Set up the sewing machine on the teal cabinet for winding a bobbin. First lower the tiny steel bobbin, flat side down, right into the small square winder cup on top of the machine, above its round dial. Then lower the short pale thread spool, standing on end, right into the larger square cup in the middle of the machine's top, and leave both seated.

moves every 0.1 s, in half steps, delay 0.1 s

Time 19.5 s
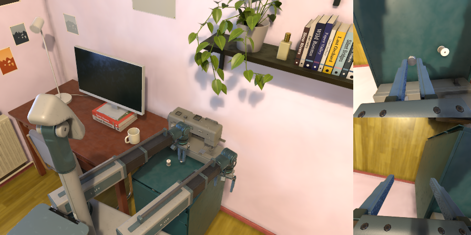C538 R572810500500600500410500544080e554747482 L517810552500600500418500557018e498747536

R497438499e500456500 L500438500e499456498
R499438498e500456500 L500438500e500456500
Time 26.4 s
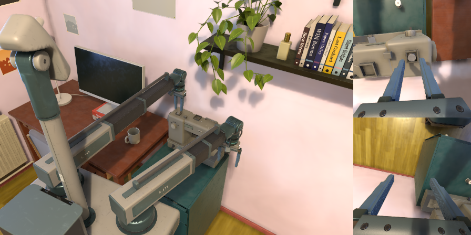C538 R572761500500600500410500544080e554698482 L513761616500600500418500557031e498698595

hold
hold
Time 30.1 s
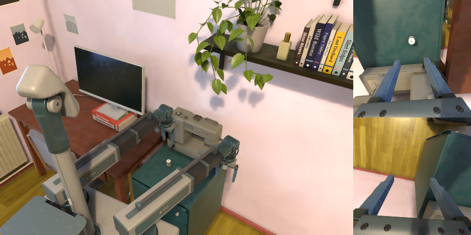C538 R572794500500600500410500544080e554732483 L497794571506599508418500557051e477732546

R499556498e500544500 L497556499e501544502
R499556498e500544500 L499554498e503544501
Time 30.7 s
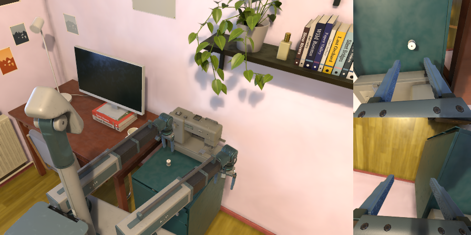C538 R572809500500600500410500544080e554747483 L497809571506599508418500557051e477747546

R499552498e500544500 L497552499e500544500
R497554499e500544500 L499554498e501544502
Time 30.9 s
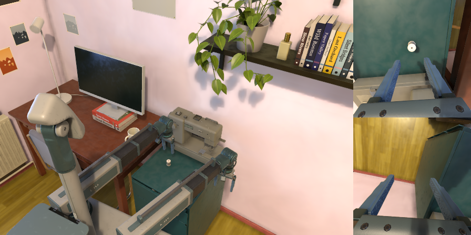C538 R572814500500600500410500544080e554752483 L497814571506599508418500557051e477752546

R499554498e500544500 L499552498e503544501
R499552498e500544500 L499550498e500544500
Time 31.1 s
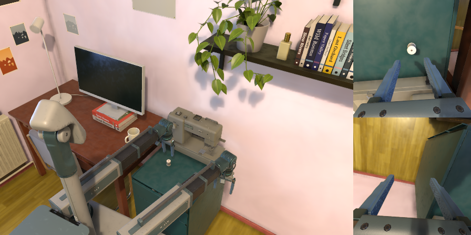C538 R572819500500600500410500544080e554757482 L497819571506599508418500557051e477757546

R499546498e500544500 L498546501e500544500
R498536501e500540500 L498536501e499540498
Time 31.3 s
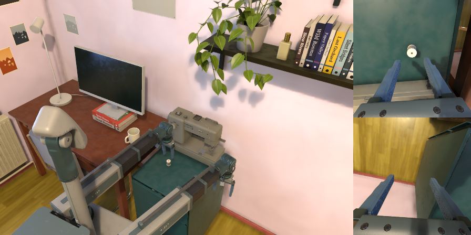C538 R572824500500600500410500544080e554762482 L497824571506599508418500557051e477762546

R498522501e500526500 L499522498e499526498
R499508498e500512500 L499508498e502512499
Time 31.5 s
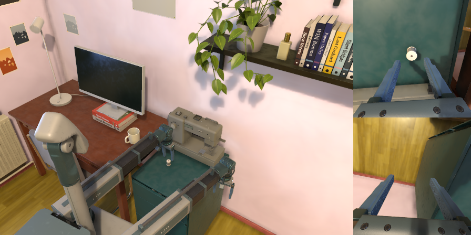C538 R572828500500600500410500544080e554766483 L497828571506599509418500557051e477766546

hold
hold
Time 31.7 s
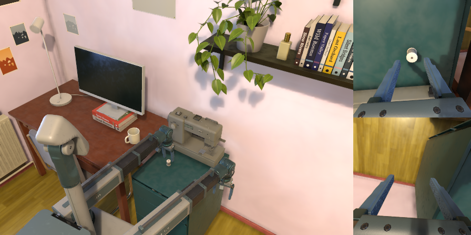C538 R572829500500600500410500544080e554766482 L497829571506599509418500557051e477766546

hold
R497500499 L499500498
R497514499e500516500 L499514498e500516500
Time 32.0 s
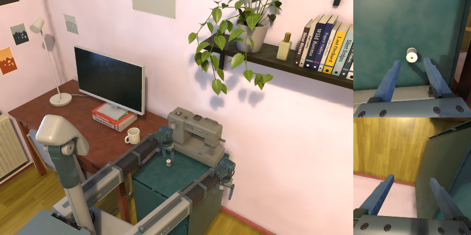C538 R572829500500600500410500544080e554766482 L497828571506599509418500557051e477766546

R500528500e500532500 L497528499e500532500
R500536500e500540500 L497536499e500540500
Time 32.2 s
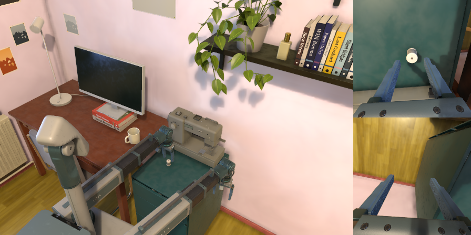C538 R572831500500600500410500544080e554769482 L497831571506599509418500557051e477769546

R499532498e500536500 L499532498e500536500
R497518499e500522500 L500518500e503522501
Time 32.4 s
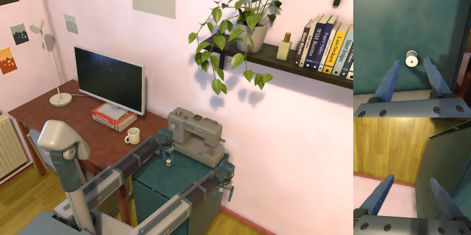C538 R572835500500600500410500544080e554773482 L497835571506599509418500557051e477773545

hold
hold
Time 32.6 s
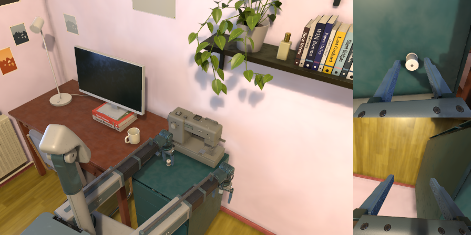C538 R572837500500600500410500544080e554774482 L497837571506599509418500557051e477774546

L499494498500500500471
L499496498
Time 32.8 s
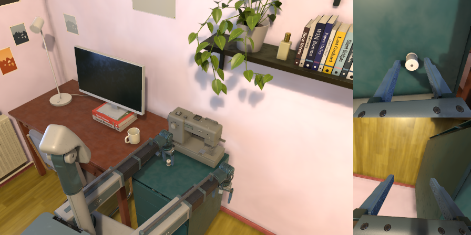C538 R572837500500600500410500544080e554774483 L497837571506599509418500557051e477774546

hold
hold
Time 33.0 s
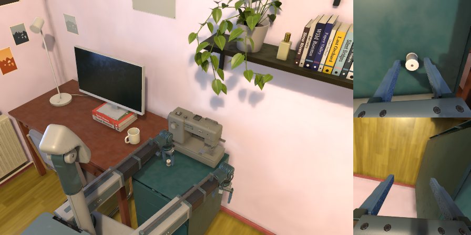C538 R572837500500600500410500544080e554774483 L497837571506599509418500557049e477774546

hold
hold
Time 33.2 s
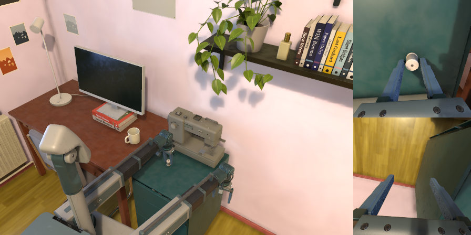C538 R572837500500600500410500544080e554774483 L497837571506599509418500557027e477774546

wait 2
L497496499500500500494
hold
R499494498 L497494499
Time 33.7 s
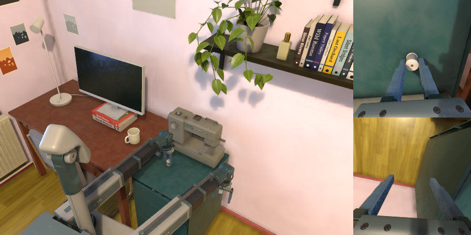C538 R572837500500600500410500544080e554774483 L497837571506599509418500557026e477774546

R499488498e502490499 L500488500e500490500
R499478498e502482499 L500478500e500482500
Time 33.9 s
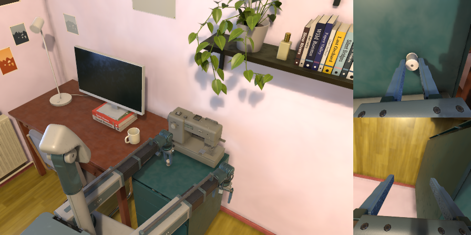C538 R572836500500600500410500544080e554773482 L497836571506599509418500557026e477773546

R500470500e500474500 L499470498e500474500
R500464500e500466500 L499464498e499466498
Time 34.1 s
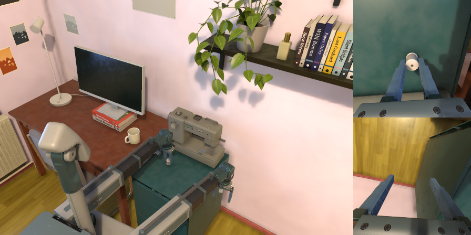C538 R572834500500600500410500544080e554771482 L497833571506599509418500557026e477771546

R499456498e500462500 L499456498e500462500
R497450499e500458500 L500448500e499458498
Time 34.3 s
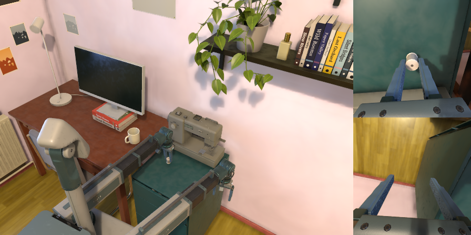C538 R572829500500600500410500544080e554766482 L497829571506599509418500557026e477766546

R497442499e500456500 L497442499e499456498
R500438500e500456500 L497438499e498456496
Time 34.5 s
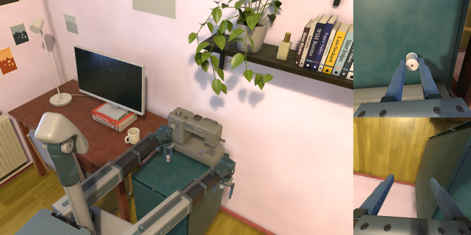C538 R572824500500600500410500544080e554761482 L497824571506599509418500557026e477761545

R500438500e500456500 L499438498e499456498
R499440498e500456500 L500440500e500456500
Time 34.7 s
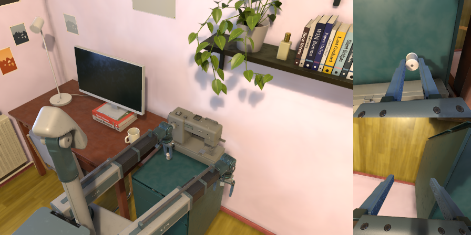C538 R572819500500600500410500544080e554756483 L497819571507599509418500557026e477756545

R497438499e499456498 L500438500e500456500
R497440499e500456500 L497440499e500456500
